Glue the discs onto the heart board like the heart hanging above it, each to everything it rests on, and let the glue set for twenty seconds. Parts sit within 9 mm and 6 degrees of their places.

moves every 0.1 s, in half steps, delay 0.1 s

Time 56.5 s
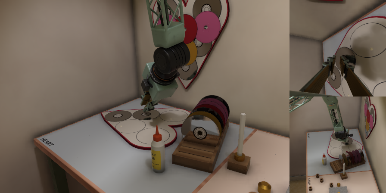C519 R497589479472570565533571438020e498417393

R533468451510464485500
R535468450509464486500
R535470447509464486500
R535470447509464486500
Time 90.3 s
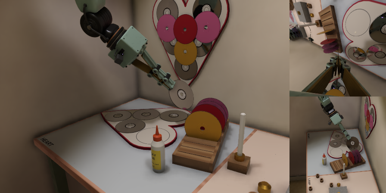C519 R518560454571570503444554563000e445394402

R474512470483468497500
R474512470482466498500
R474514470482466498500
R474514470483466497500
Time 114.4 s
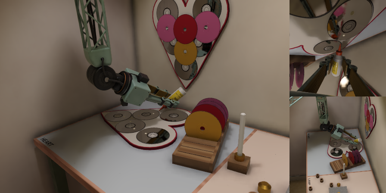C519 R524585478575546546471460587035e454429421

R539512480514506495500
R519514490
R504510499
R501508501
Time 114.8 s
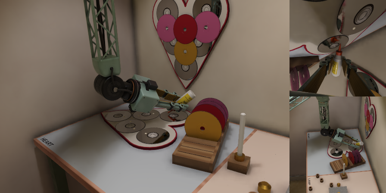C519 R532588475578541548473453584035e462435422

hold
hold
hold
R499486499
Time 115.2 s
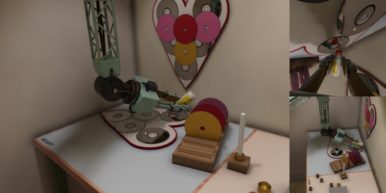C519 R532588475578541547473453584035e462437422

R497474497503500503500
R489470486508502514500
R481476474512504527500
R475482463515504533500
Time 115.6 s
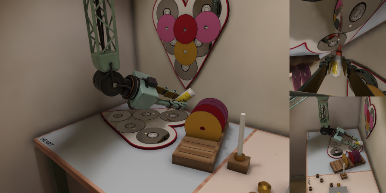C519 R530584473576544548477448582035e461431420

R472486460515504536500
R473488457516504534500
R471488456515506536500
R471490456515506536500
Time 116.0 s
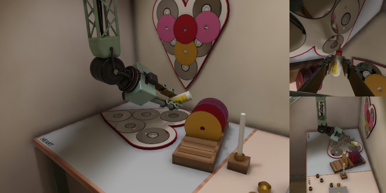C519 R524581465566554552494435576035e464419412

R473490454515504536500
R473492454518504536500
R474492453518504536500
R473494451516502537500
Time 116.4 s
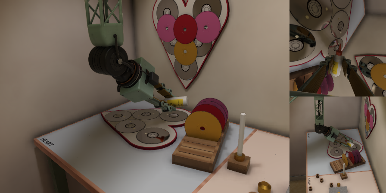C519 R518579455554563556514427567035e470409404

R474494450515502536500
R477494450518502536500
R477494450518504536500
R478494449518504536500
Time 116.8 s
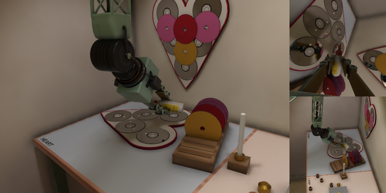C519 R513578445540567562534426558035e479403396

R478494449518502536500
R480496447518502536500
R480496447518502536500
R480496447518502536500
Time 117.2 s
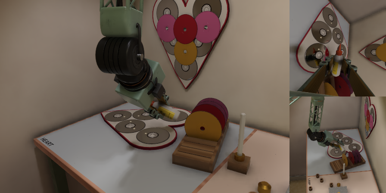C519 R508576434527567569554430547035e491402387

R483496447518502536500
R485496445519502537500
R487496443519502537500
R488498442521502536500
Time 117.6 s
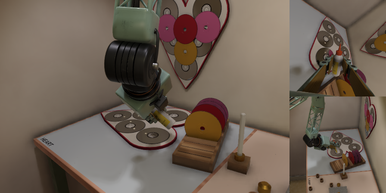C519 R505575423514563576571440537035e507405376

R488500442519502534500
R490500443521502536500
R490502440519502537500
R493502440521502536500
